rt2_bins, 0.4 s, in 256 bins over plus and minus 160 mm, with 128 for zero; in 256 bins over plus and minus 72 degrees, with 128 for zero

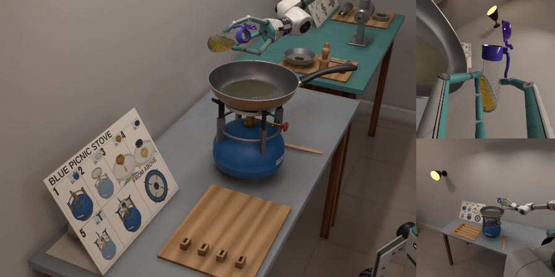R 829 -331 407, 95 32 -4, 28 -75 60, 37, tips 0 -16 196, 8 39 198, -7 -17 190. Base. Camera 1377 1233 1089, -25 -81 -53, -96 28 1

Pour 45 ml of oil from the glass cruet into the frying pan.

0 128 129 130 121 125 128 222 128 128 128 128 128 128 128 128 128 128 128 128
